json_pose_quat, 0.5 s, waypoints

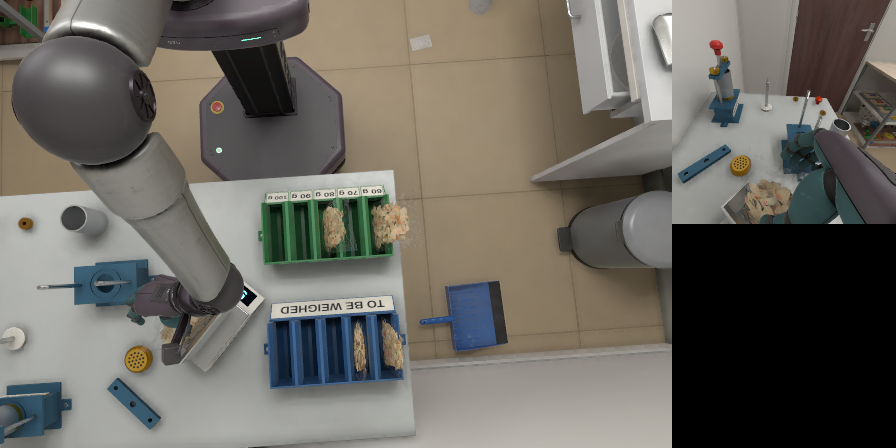R 598 -126 200, 45 -18 -88, -36 -93 0, 70, tips 15 4 124, 21 89 125, 4 89 125, -12 90 122, -27 89 109. Base. Camera 522 196 1037, -10 1 -99, 6 100 0
{"arm": {"position": [0.598, -0.126, 0.200], "rotation": [0.046, 0.952, -0.178, 0.245], "gripper": 0.070, "thumb": [0.015, 0.004, 0.124], "index": [0.021, 0.089, 0.125], "middle": [0.004, 0.089, 0.125], "ring": [-0.012, 0.090, 0.122], "little": [-0.027, 0.089, 0.109]}, "base": [0.000, 0.000, 0.000]}

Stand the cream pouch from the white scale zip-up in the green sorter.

{"arm": {"position": [0.592, -0.130, 0.206], "rotation": [0.050, 0.950, -0.202, 0.233], "middle": [0.004, 0.089, 0.126], "little": [-0.027, 0.092, 0.108]}}
